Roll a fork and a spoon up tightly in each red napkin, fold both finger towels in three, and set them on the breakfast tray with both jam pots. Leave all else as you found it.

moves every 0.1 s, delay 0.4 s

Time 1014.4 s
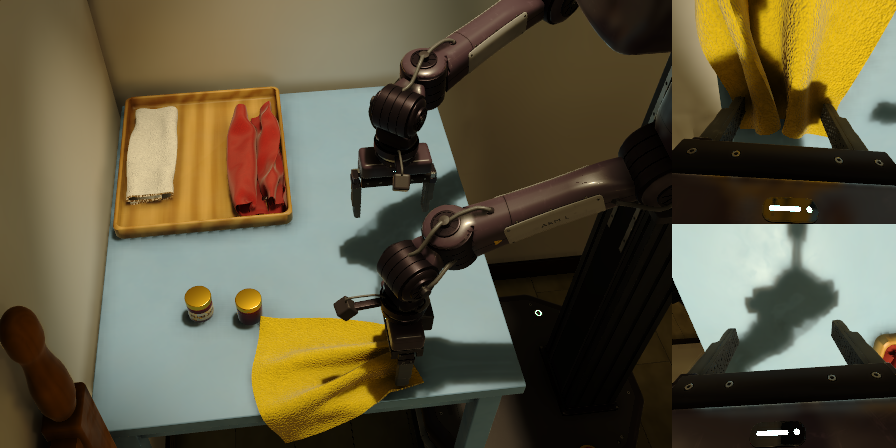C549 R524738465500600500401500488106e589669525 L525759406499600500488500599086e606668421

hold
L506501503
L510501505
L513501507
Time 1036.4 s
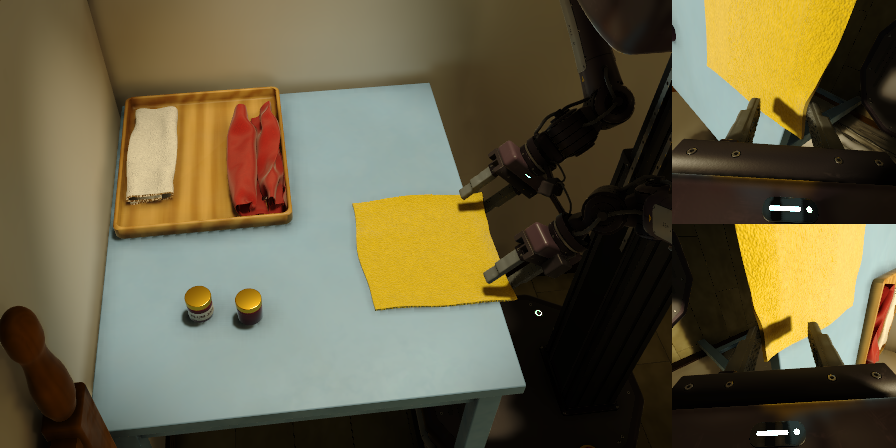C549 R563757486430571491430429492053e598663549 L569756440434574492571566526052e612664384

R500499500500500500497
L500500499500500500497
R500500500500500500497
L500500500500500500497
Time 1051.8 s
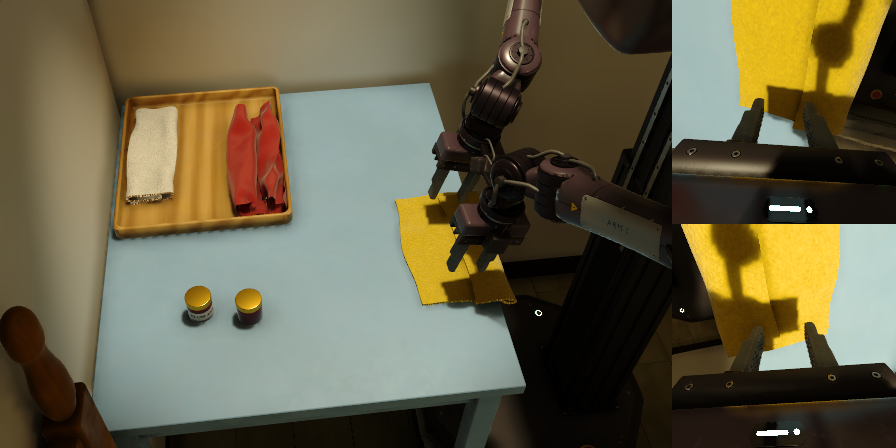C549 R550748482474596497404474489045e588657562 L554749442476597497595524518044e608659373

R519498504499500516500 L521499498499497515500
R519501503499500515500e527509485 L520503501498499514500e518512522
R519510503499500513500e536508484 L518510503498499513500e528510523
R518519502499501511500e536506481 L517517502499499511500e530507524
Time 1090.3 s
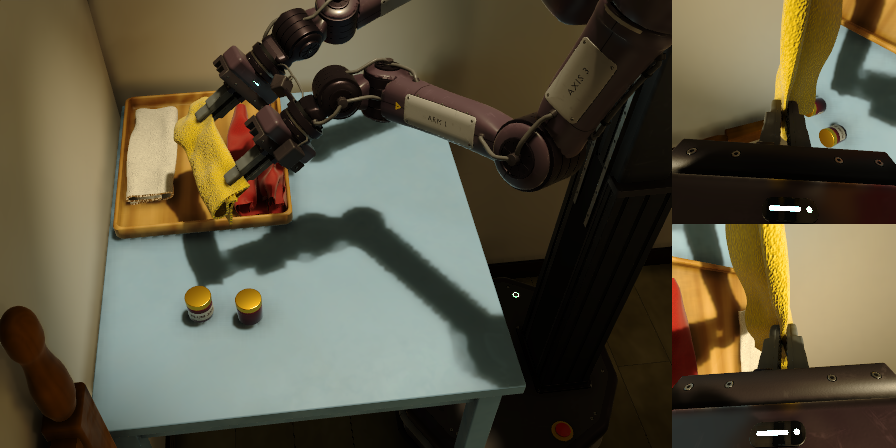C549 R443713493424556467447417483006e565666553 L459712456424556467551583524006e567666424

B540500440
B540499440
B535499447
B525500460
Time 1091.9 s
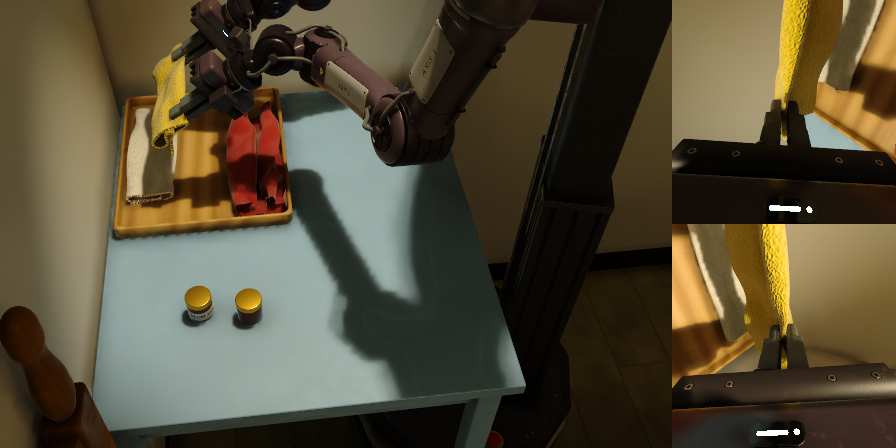C549 R427712535418556490444417497006e560666560 L432712494418556490555583510006e527666435

R500503499e497503499 L500503499e499503501
R501509499e498510499 L501509499e499510501
R501516499e498517500 L501516499e499517501
R501522499e498521499 L501522499e499520501
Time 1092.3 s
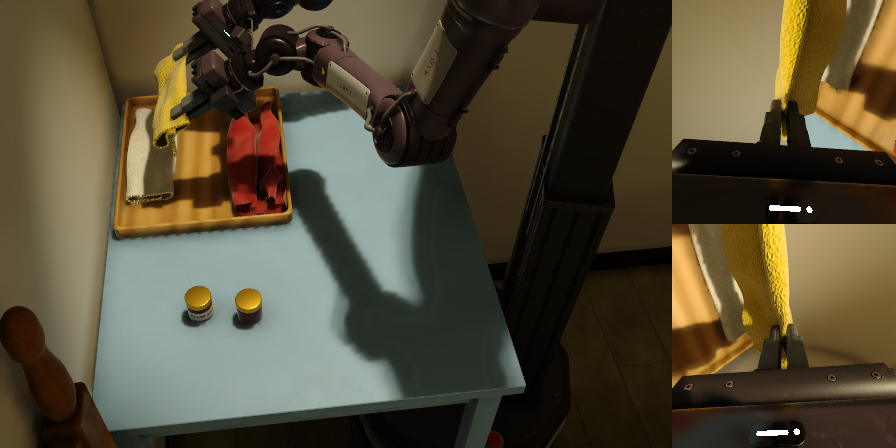C549 R428712535418556490444417497006e560666560 L432712494418556490555583510006e527666435

R501525500e497521499 L501525499e500521502
R501523500e497521499 L501524499e500520502
R501519499e498520499 L501520499e499520501
R501518499e498520499 L501518499e499520501
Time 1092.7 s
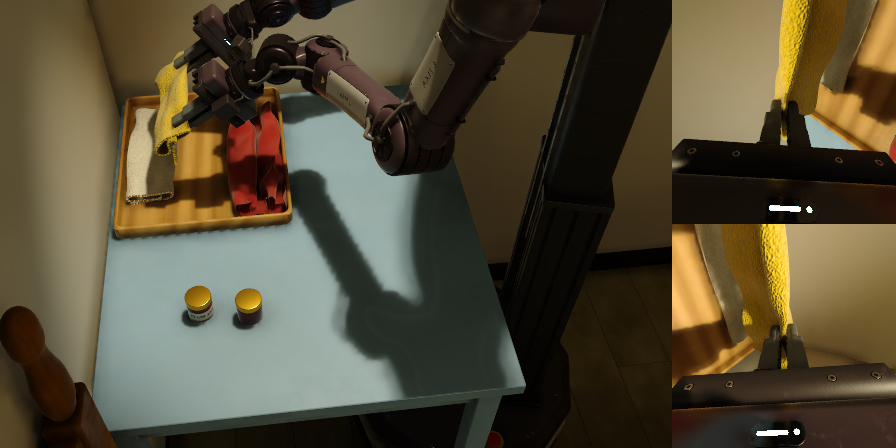C549 R428716535418556490444417497006e560670560 L432716494418556490555583510006e527670435

R501518499e498520499 L501518499e499520501
R501519499e498520500 L501519499e499520501
R501517499e498520500 L501518499e499520500
R500512500e499520500 L501513499e498519499
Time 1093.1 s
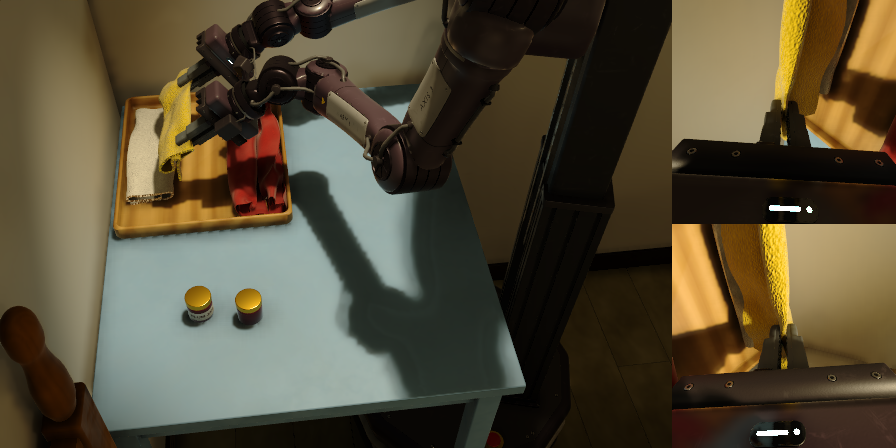C549 R428728535418556490444417497006e560679560 L432728494418556490555583510006e527679435

R501505500
hold
hold
R501500499
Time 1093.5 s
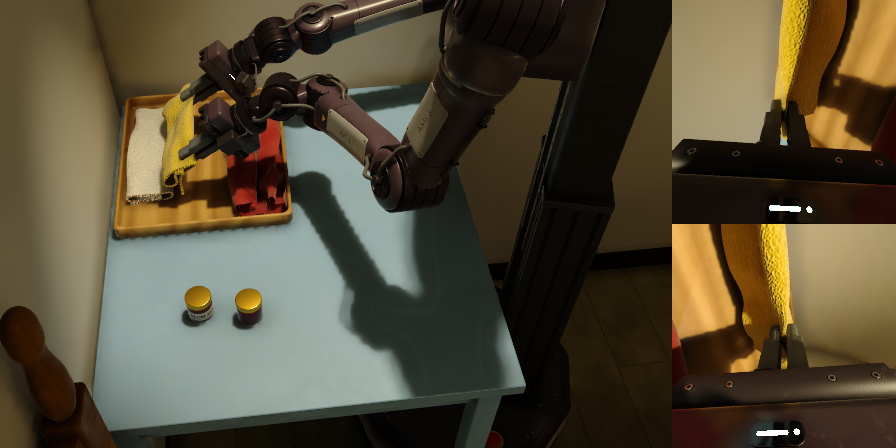C549 R428736535418556490444417497006e560688560 L432736494418556490555583510006e527688435

hold
hold
hold
hold
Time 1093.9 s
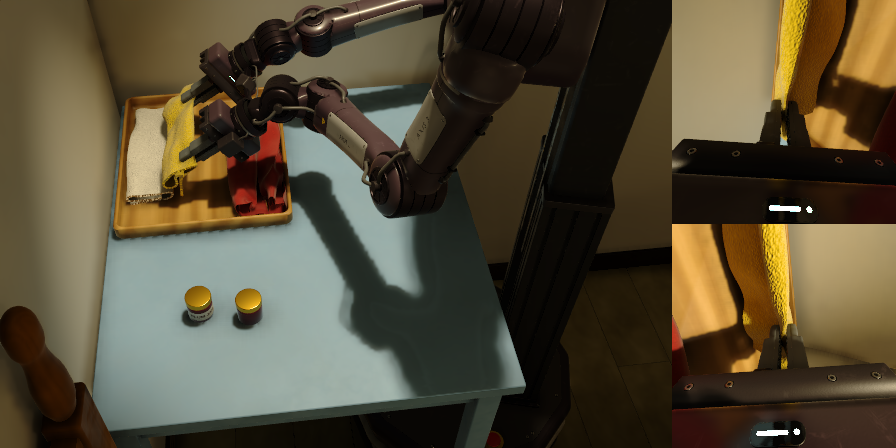C549 R428737535418556490444417497006e560691560 L432737494418556490555583510006e527690435

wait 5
R499500502 L499500502
R496501504 L496502504
R494503506 L494504506
R493505506 L494505507
R494507505 L495507504
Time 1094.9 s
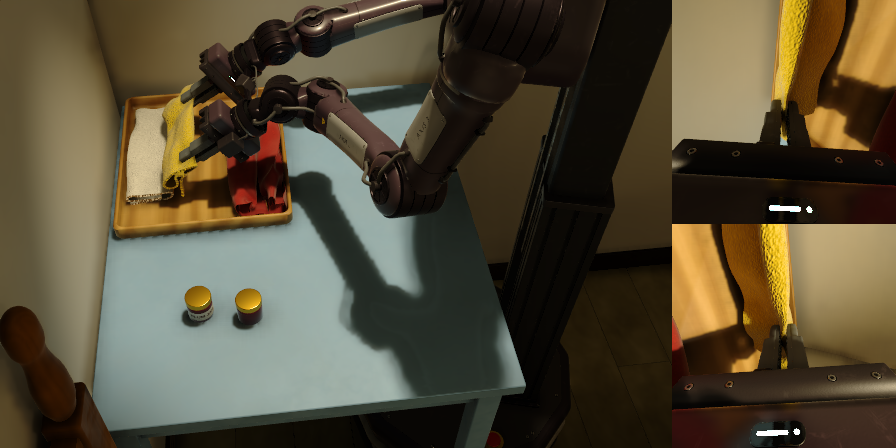C549 R428737535418556490444417497006e560691560 L432737494418556490555583510006e527690435

R496508502501500499500 L496508501
R499508500501500498500 L499509500500500498500
R502508499500500496500 L502509499501500496500
R508507500500500494500 L508507500501501494500
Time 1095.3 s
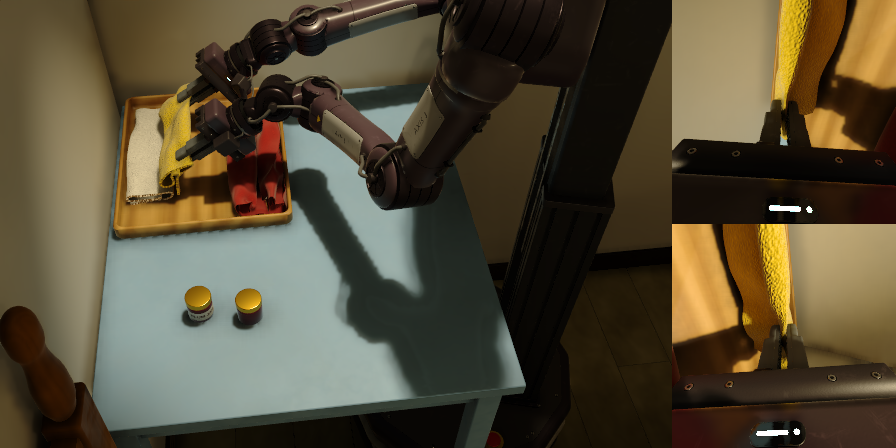C549 R425738537418556490444417497006e558691560 L430738496418556490555583510006e525690438

R513505501501500492500 L513505501501501492500
R515505501502500491500 L514505500501500491500
R514507501501500491500 L514506500501500492500
R512509501501500492500 L513508500501500492500
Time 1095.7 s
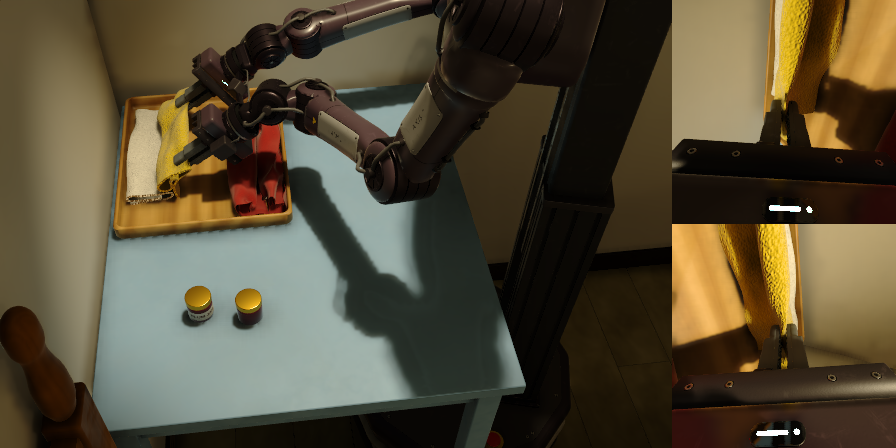C549 R424743538420559490441419497006e555690560 L429743498419559490558581511006e525689440

R511509501501500492500 L511509500501500491500
R511510500501500491500 L510510500501500491500
R510510500501500491500 L511511500501500492500
R509509500502501492500 L510511500501500492500
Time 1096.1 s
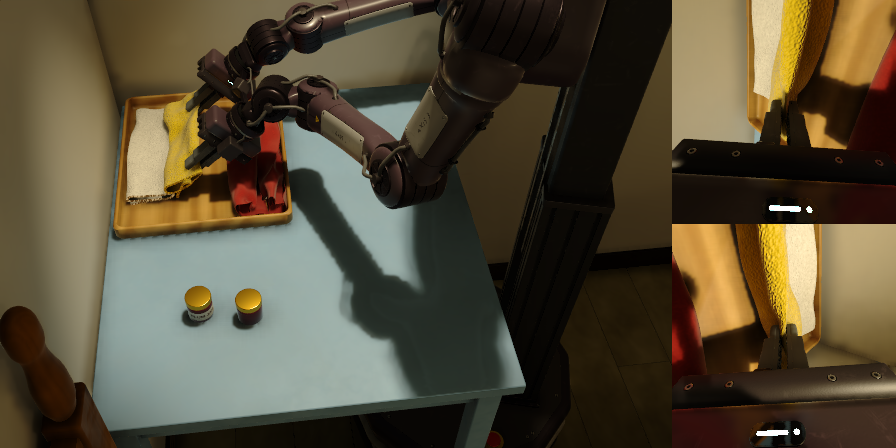C549 R429746539427568491432427496006e556690561 L434746498427568492567573511006e527690439

R508509500502500493500 L508509501501500492500
R506508500501500494500 L505507500501500493500
R504505500500500495500 L504505499501500495500
R502502500500500497500 L503503499
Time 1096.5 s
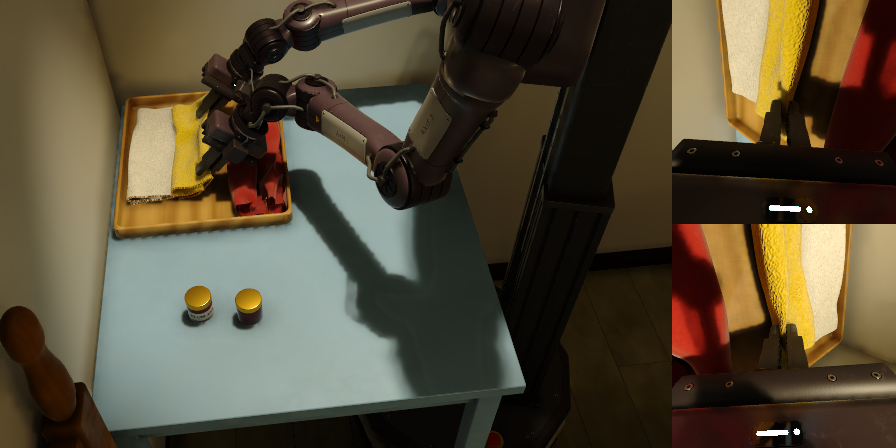C549 R434750539437577492423436495006e556690560 L439750499436577493576564512006e529691440

hold
hold
R501499499
hold
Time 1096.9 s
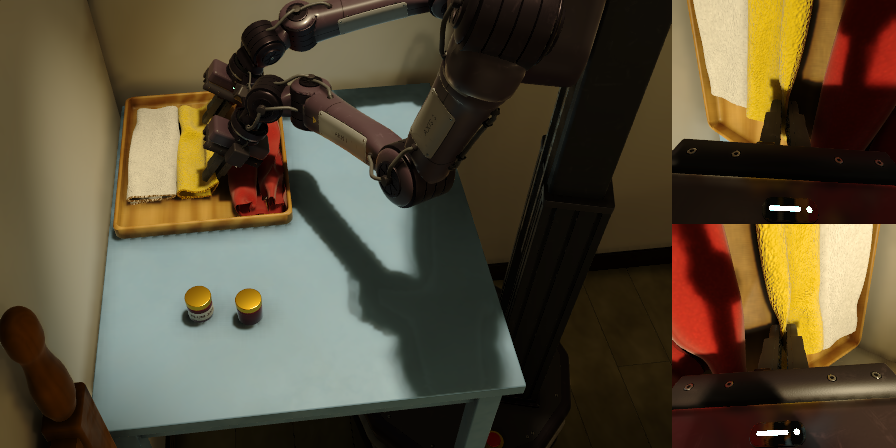C549 R436754539444582493418443494006e554690560 L441754499444583494582556513006e530691441

hold
hold
R502499499
hold
R501499499
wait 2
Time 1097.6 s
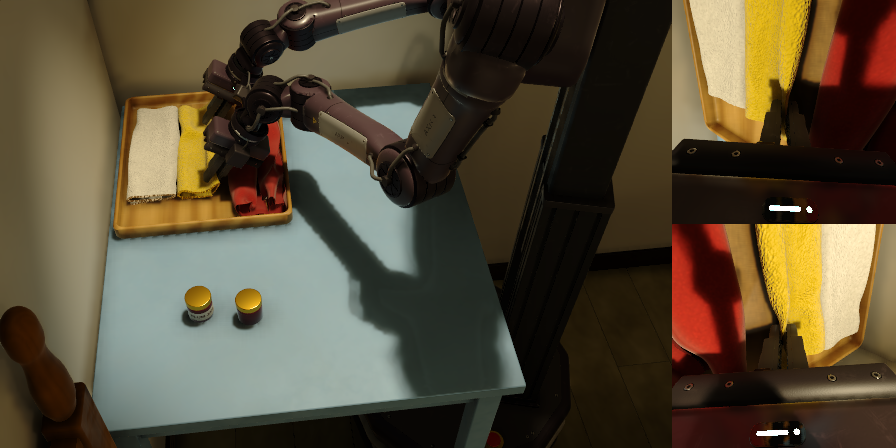C549 R436754539444583493417444494006e553690559 L441754499445583494582556513006e530691441

R500499499 L500499499500500500510
R499498499500500500512 L499498499500500500511
R499497499 L498497498
R498497499500500500520 L498497498500500500517
R497496499 L497496498
R498496499501500500524 L497496499500500500504
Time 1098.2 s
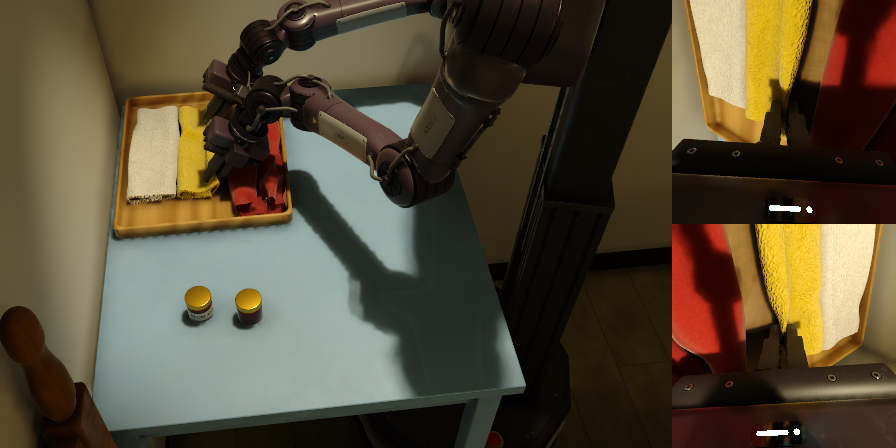C549 R436754539444583493417444494006e553690559 L441754499444583494582556513006e530691441

R498497499 L498497499
R499498499500500500500 L500498499
R500498499
hold
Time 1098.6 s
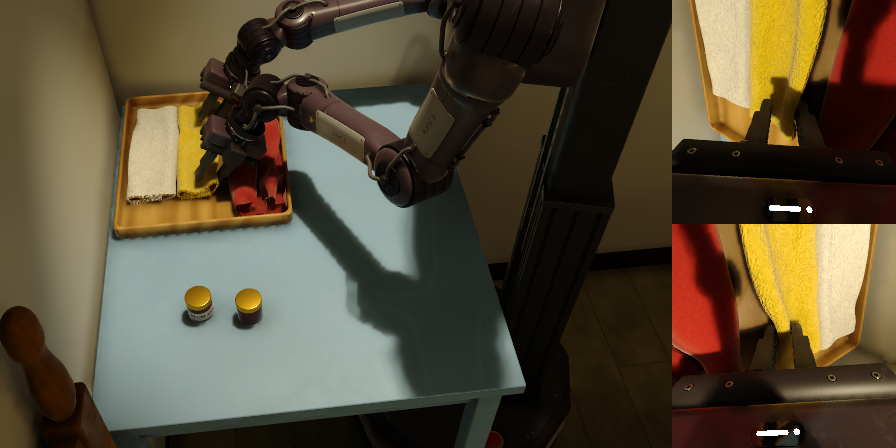C549 R435753539444583493417444494024e552690559 L439753499444583494582556513030e529690441

hold
hold
R503498499500500499503 L502498499500500499500
R504496500500500498504 L504497499500500498504
R506495500501500497500 L506495500501500497500
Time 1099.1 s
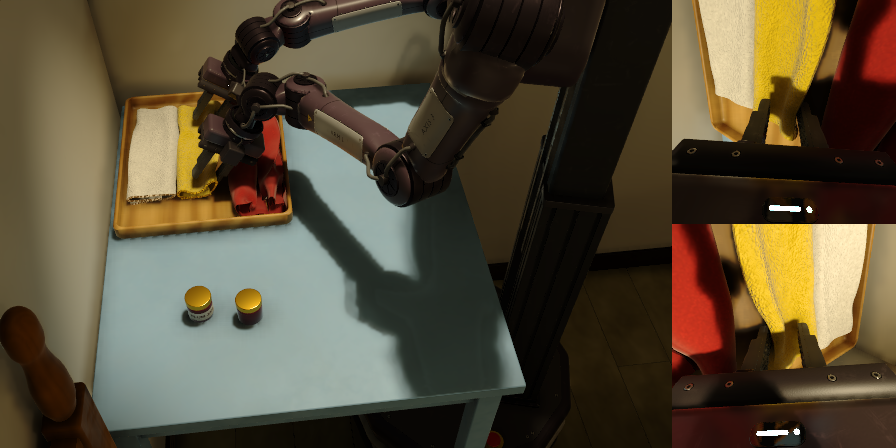C549 R434752539445583493417444494030e552690559 L439753499445583494582556513030e529690441

R507494500501500496505 L507494500501500496500
R507493500501500496500 L507493500500500496500
R507493500500500496500 L507492500500500497504
R507492500500500497500 L507492500501500497500
R506491500501500497503 L506492499501500497500
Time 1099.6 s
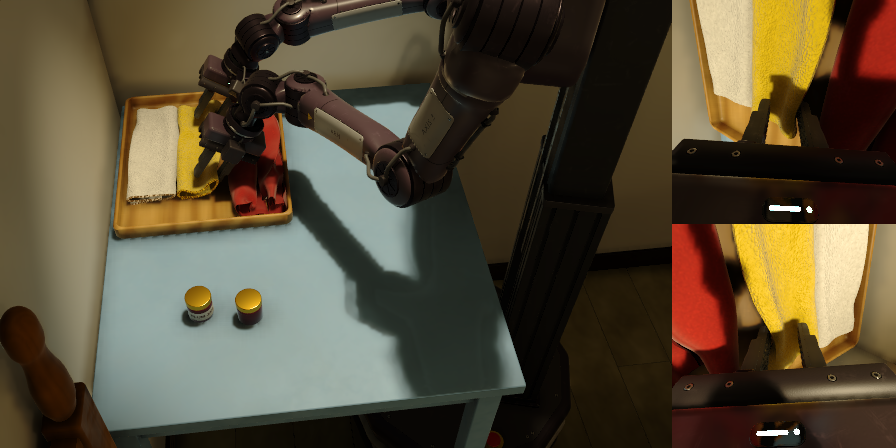C549 R436751539447585494416447494030e552690559 L440752499447585494584553513030e529690441

R505488500501500497500 L505488499500500497500
R504484499500500498500 L504484500500500497505
R504481500500500497500e497502489 L503481500
R502479499e495502487 L503479499500500498500
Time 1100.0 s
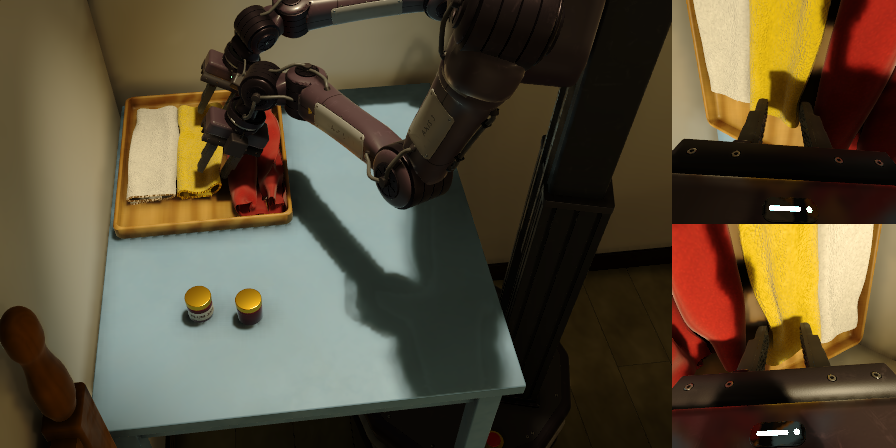C549 R438748540452587494413451493035e552690558 L443749499452587495586549513036e529690440

R499479498500500498500 L500479498500500497500
R497482498501500498503 L497481499
R495485499 L494485499
R495489499500500499500 L495490498500499499500
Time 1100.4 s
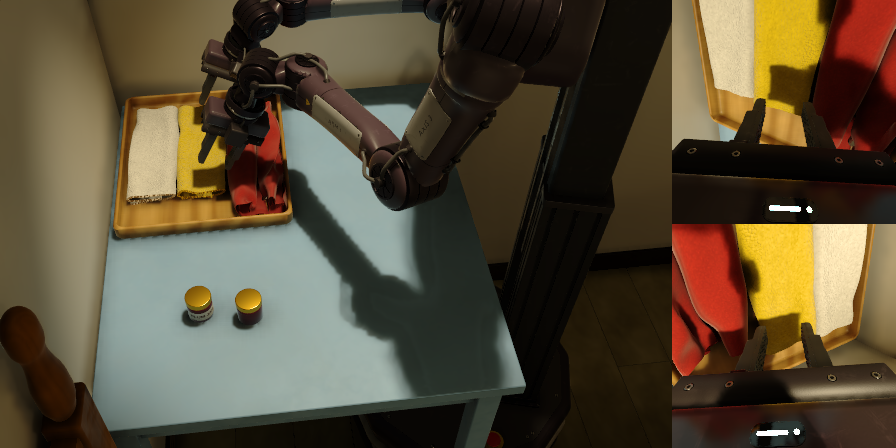C549 R440743540455589495411455493038e552691556 L444744499455589495588545514041e527690439

R498494499 L498494498
L500498499
hold
hold
